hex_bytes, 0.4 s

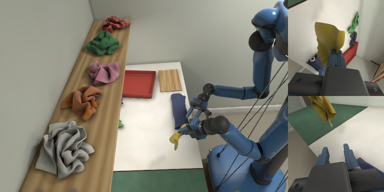R 205 966 832, -59 31 -74, -78 0 62, 39. L 123 856 650, -63 66 40, -56 -75 36, 3. Base. Camera 1855, -5 68 73, 100 8 0

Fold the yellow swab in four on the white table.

80080080080080080095A800800800800800800F47800800800
